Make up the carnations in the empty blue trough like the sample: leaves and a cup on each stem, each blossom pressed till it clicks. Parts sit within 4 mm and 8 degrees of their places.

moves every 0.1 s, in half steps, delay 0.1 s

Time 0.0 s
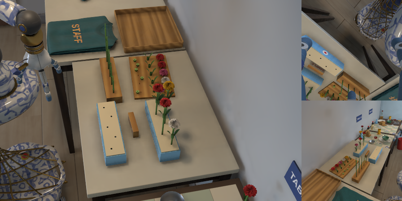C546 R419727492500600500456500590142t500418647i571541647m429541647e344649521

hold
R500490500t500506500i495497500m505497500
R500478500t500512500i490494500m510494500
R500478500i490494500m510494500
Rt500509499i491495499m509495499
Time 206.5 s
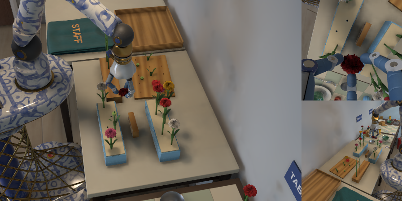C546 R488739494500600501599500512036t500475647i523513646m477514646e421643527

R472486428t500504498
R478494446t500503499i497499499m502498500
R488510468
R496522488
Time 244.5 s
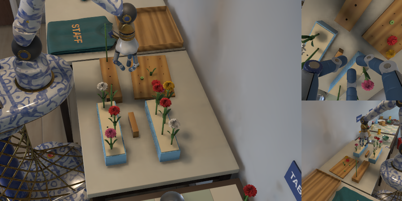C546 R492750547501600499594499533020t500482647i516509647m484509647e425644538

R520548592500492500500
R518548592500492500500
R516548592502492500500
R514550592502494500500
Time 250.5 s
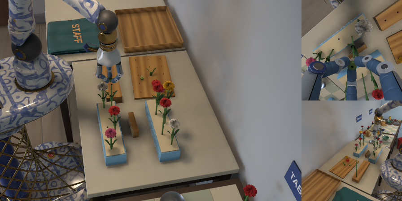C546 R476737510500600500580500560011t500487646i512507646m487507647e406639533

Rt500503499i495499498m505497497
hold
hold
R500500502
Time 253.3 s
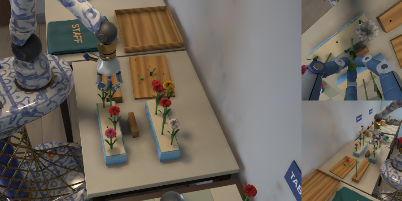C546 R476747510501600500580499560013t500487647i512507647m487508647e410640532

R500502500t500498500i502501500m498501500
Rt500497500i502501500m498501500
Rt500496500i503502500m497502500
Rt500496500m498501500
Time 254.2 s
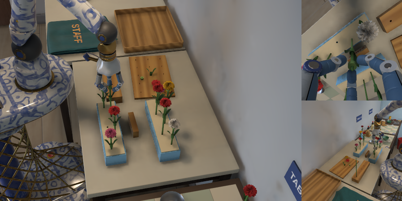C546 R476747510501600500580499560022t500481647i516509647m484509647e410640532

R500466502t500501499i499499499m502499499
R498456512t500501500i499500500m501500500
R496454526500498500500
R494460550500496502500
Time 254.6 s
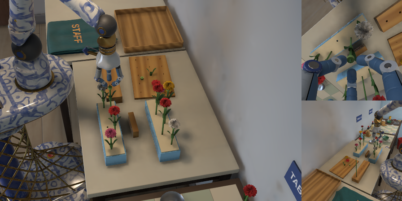C546 R475738512501600500579499561020t500482647i516509646m484509647e405639534

R492464574502496502500
R488470592502496500500
R486476598500494500500
R486482600500494500500
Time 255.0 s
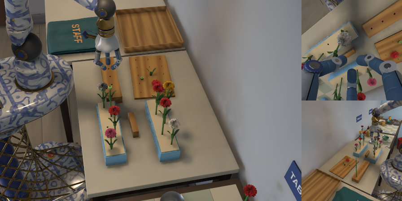C546 R473732531501600499577500564020t500482647i515509647m484509647e397638537

R488484602502494502500
R488486604502494502500
R488490604502494500500
R488492604502494500500
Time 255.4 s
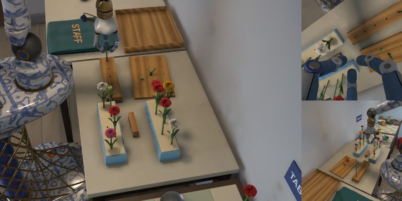C546 R470729550500600499575500566020t500482647i515509647m484509647e394638538

R488492604502494500500
R488494604502492502500
R488494604502492502500
R488496604502494500500
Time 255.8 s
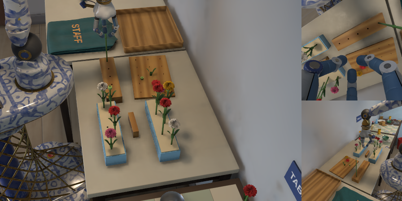C546 R467727575500600499571501571020t500482647i515509647m484509647e398638540

R488498604502496500500
R488502598502496500500
R490506590502496500500
R492508572
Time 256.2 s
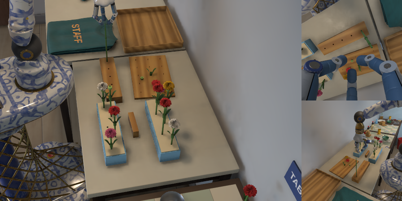C546 R464727596500600499569500573020t500482647i515509647m484509647e407639544

R494512552502498500500
R498520528
R500524510
R500518500
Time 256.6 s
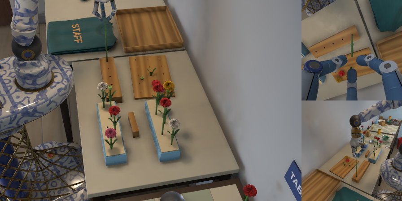C546 R463731604500600500568500573020t500482647i515509647m484509647e412641546

hold
hold
hold
R500514500e512502496
R500532498
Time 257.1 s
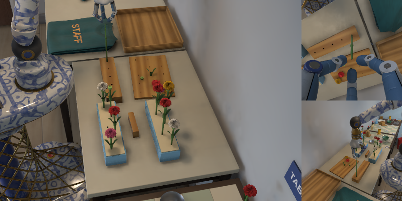C546 R463733603500600500568500573020t500482647i515509647m484509647e413641546

R500546498
R498550500t500503500i498498500m503498500
R500544500t500503499i497498499m504497499
R500536498t500507497i491495496m509494496
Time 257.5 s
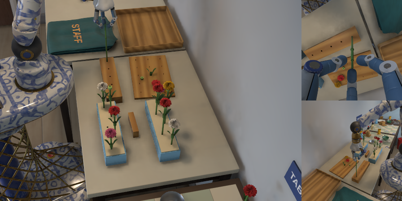C546 R463741603500600500568500573020t500482647i515509647m485509647e416642547

R500524498t500501499i498499499m502499499
R500514500t500504498i495497497m505497497
Rt500498502i502501502m498501502
R500502500t500501502i500500502m501499502
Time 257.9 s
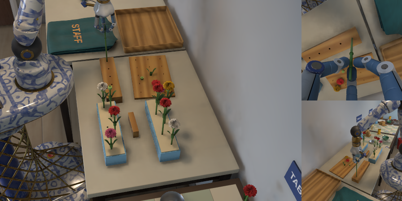C546 R463747603500600500568500573007t500487645i510506644m491505644e419643548

Rt500501502
Rt500504501i498498501m503498501
Rt500505500i496498500m504498500
Rt500506500i496497500m505497500
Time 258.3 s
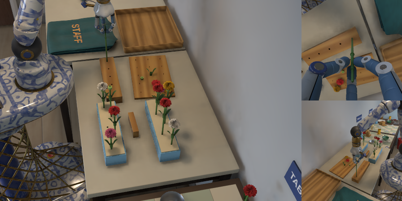C546 R463747603500600500568500573007t500488647i510506647m491505647e419643548

Rt500502499i498499499m502499499
Rt500506496i492495495m508495495
Rt500510493i486492490m514492490
Rt500513492i484490489m517490488
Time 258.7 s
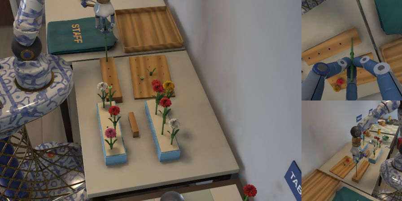C546 R463747603500600500568500573003t500490647i509505647m493504647e419643548

Rm516491489
Ri485491490
hold
R500496500
R500480500
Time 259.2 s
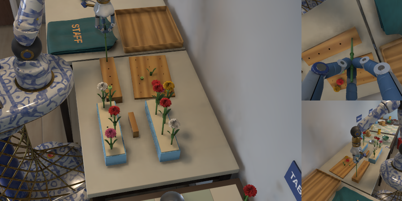C546 R463747603500600500568500573001t500491646i508505646m494503646e419643548

R500464500
R498456498
R496456494
R486462480500498502500
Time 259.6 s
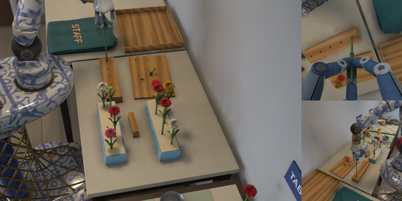C546 R462741603500600500568500573001t500491646i508505646m494503646e416641547

R472468460500496502500
R458472434500494500500
R452476414500492500500
R454480404498492502500
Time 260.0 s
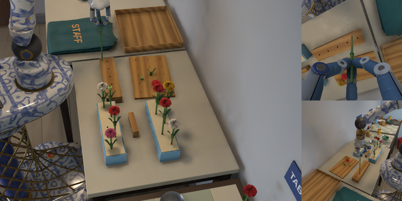C546 R456733592500600501565499576001t500491646i508505646m494503646e396638541

R460484398498490502500
R468488394498490502500
R474488390498490500500
R484490390498490500500
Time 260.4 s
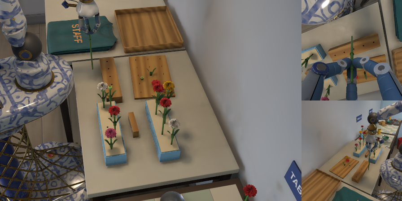C546 R448730570500600501560499580001t500491646i508505646m494503646e376640538

R490492388498490502500t500512494i486490490
R500494388498488502500
R510496388498488502500
R520496388496490500500
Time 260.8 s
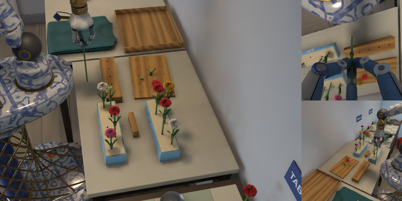C546 R447728549500600502554499584001t500491646i508505646m494503646e370642536

R528498388496490500500e528492504
R536498392496490500500e546488504
R544500394496490500500
R552500398496490500500
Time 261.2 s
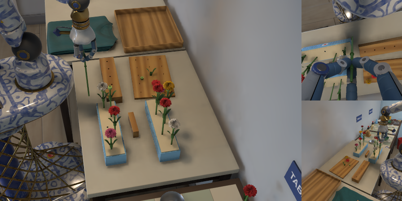C546 R452727526500600502548499588001t500491646i508504646m494503646e375641536

R558502400496490500500
R562506408496492500500
R564508416496494500500
R558510434498496498500
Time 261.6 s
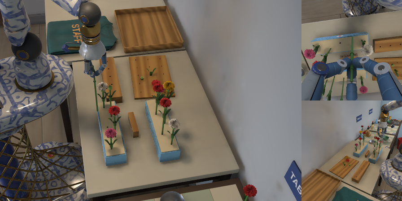C546 R464728506499600501541499591001t500491646i508504646m494503646e393638534

R546514454498496498500
R526522476
R510526490
R502518496
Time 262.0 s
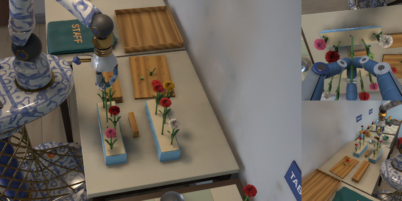C546 R474732495500600501539500592001t500491646i508504646m494503646e408639531

hold
hold
hold
R500502500498500500500
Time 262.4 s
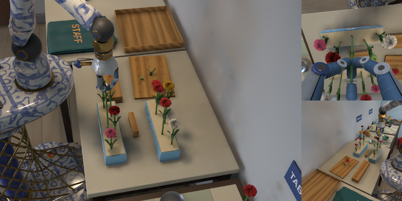C546 R474733495500600500539500592001t500491646i508504646m494503646e408639531

R500506502
R500506502496500500500
R500506500
hold
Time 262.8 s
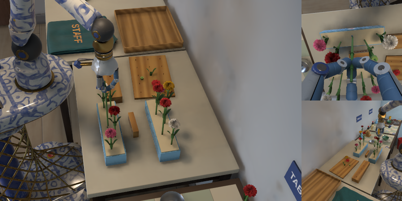C546 R474734495500600499539501592001t500491646i508504646m494503646e408639532

hold
hold
R498500500500500502500
R496502502
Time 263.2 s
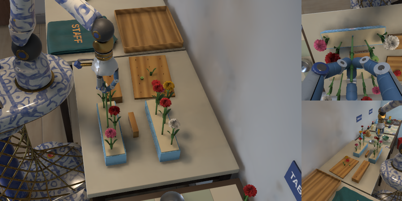C546 R474735495500600498539502592001t500491646i508504646m494503646e408639532

R498504502
R500506500
R500508500
R500510500
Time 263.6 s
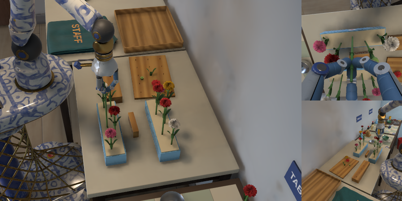C546 R473736495499600498539502592001t500491646i508504646m494503646e408640532

R500510500
hold
hold
hold
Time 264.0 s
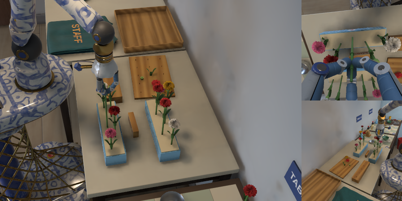C546 R473738495499600498539502592001t500491646i508504646m494503646e409640531

R500508500t500511495i488491492m513493492
R500518500t500508496i491493494m509495494
R500524500t500506497i494494496m507497496
R500526500t500504498i495495497m505498498
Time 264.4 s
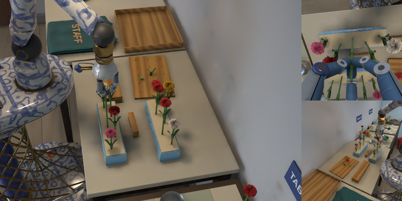C546 R473740495499600498539502592001t500491647i508504646m494503646e410640531

R500524498i496496498m503499498
R502520498t500503499i497497498m502499499
R500512500i497498498
R500506500t500502499i498499499m502499499
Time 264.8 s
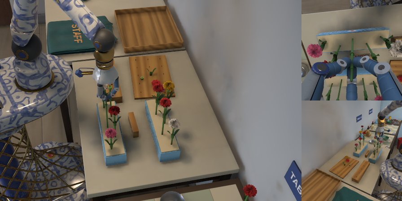C546 R474745495499600498539502592003t500490647i509504647m493504647e413640531

R500502500t500501500i499499500m501500500
Rt500500499i501500500m499500500
Rt500499500i501500500m499501500
Rt500498500i502501500m498501500
Rt500497500i502501500m498501500
Rt500495500i504502500m495503500
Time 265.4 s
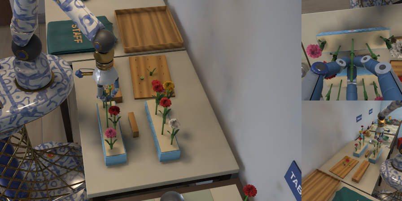C546 R474746495499600498539502592007t500488647i511506647m491505647e413641531

Ri502502500
hold
hold
hold
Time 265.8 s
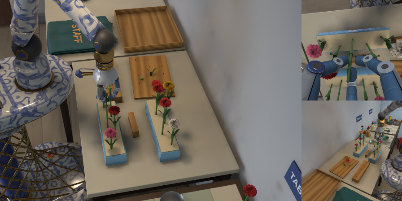C546 R474746495499600498539502592015t500484647i513508647m487508647e413641531

hold
R500480500
R500458500
R500442500
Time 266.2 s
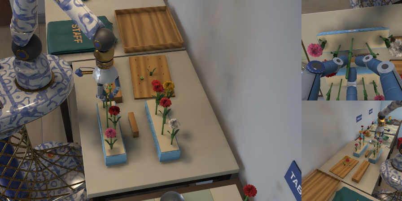C546 R474741495499600498539502592015t500484647i513508647m487508647e411640531

R500440502500502500500t500498500i502501500m498501500
R504446510502508500500t500494500i505503500m495503500
R512458522502514500500i505503500
R524474544500522502500
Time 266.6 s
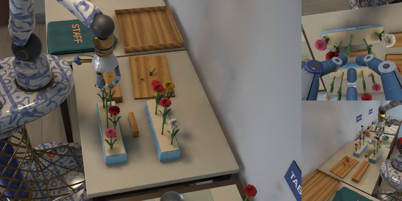C546 R474731496500600499542502591021t500481647i516509647m484509647e407639532

R532486562500530500500
R536498570500534500500
R536508570500536500500
R536516568500538500500
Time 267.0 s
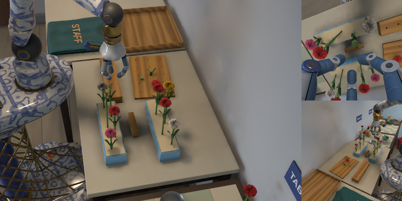C546 R482729512498600498564502577027t500478647i518511647m482511647e409639534

R536520568500538498500
R532522564502538498500
R530524562502538498500
R530524558500538498500
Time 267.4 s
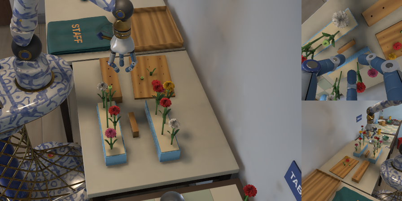C546 R488733524499600499581502558027t500478647i518511647m482511647e413640536

R530524556500538498500
R530526554502538498500
R528528554502538498500
R526530554500538498500
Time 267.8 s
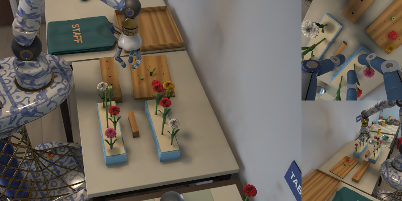C546 R495739538499600499596501529027t500478647i518511647m482511647e421643540

R526530554500538500500
R526530552502538500500
R528530552502538498500
R526532552500538498500
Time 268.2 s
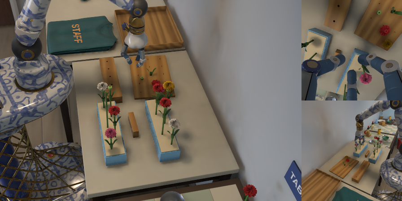C546 R501746549499600499600501501027t500478647i518511647m482511647e429646545

R526534552500536498500
R528536550500536498500
R528536550500538498500
R526536552502538498500
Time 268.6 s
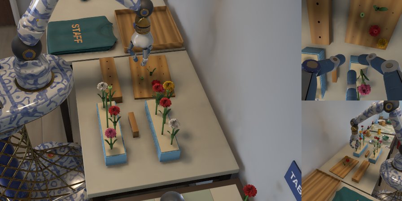C546 R506753559499600499597501477027t500478647i518511647m482511647e435649550

R526538554502538498500
R528540554502538498500
R528544554500536498500
R528548556500538498500
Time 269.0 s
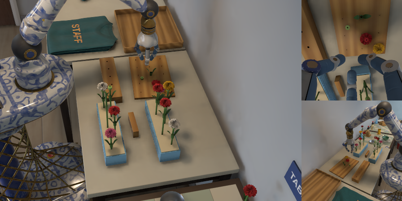C546 R512762571499600500587500450027t500478647i518511647m482511647e442656557

R528550556500538498500
R530554558502536498500
R530558556502534498500
R524558548502528500500
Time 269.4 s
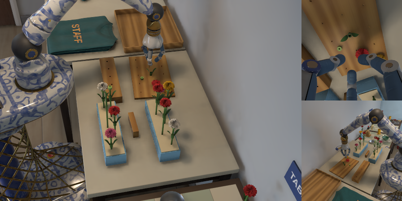C546 R518773583499600500570500429027t500478647i518511647m482511647e449666567

R518554538502518500500
R510546520500508498500
R504536506
R500520500
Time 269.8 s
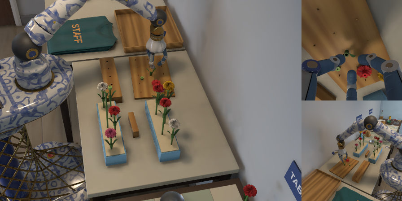C546 R521784590499600500561500421027t500478647i518511647m482511647e455676573

hold
hold
hold
R500512500502500500500
R500526502
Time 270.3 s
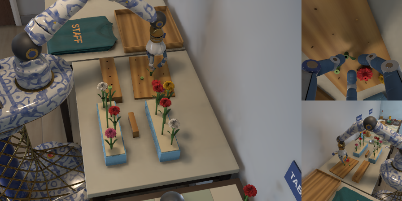C546 R521786590500600500561500421027t500478647i518511647m482511647e456677573

R496534500
R490534498t500504500i497498500m503498500
R486532498t500503499i496498499m504498499
R484528498t500505498i494497497m506496497
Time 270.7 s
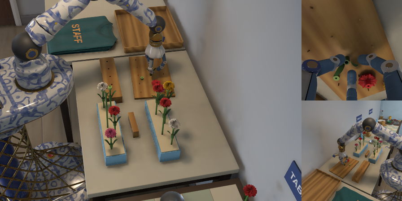C546 R519793590500600501561501421024t500480647i517510647m483510647e458680574

R488522498t500502499i498499499m502499499
R492514498t500504499i496498499m504498499
R494508500t500500501i501500502m499500502
Rt500503501i498499501m502499501
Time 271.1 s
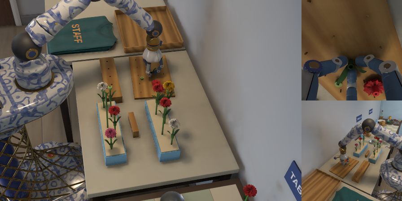C546 R517798589500600501561501421015t500484646i513508645m487508645e458681575

R498500500t500503501i498498501m502498501
Rt500504500i496498500m504498500
Rt500505500i496497500m504498500
Rt500501500i499500500m501500500
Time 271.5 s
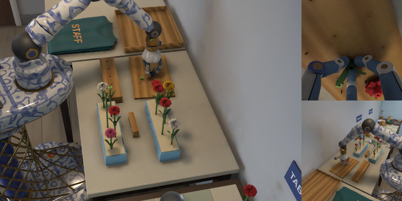C546 R517798590500600501561501421011t500486647i512507647m488507647e458681575

R500496500t500503498i495497497m505497497
R500484498
R498470494t500505498i494496497m506496497
R490460480i495497498
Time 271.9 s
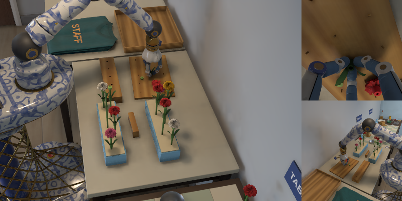C546 R517796589500600501561501421009t500487646i510506646m489506646e457679574

R482454464
R474446444
R466440428
R462440422500498502500
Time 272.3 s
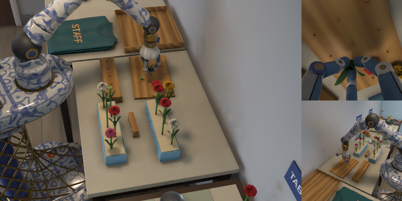C546 R513787582500600501561501421009t500488647i510506647m489506647e453671570

R462442420
R462444420498498502500
R460444418498498500500
R460444418500496502500
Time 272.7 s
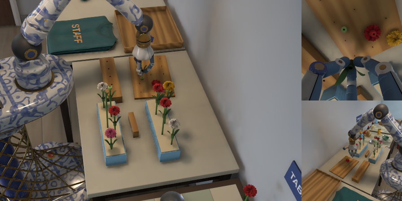C546 R506774565500600501562501422009t500488647i510506647m489506647e444658559

R462446418
R462446418498498502500
R460444418
R460444418498498502500
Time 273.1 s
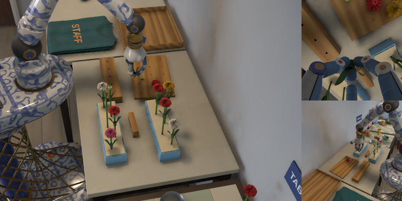C546 R496761545500600501564500423009t500488647i510506647m489506647e430647547

R462444418500496502500
R462444418
R462444418
R462442418498498502500
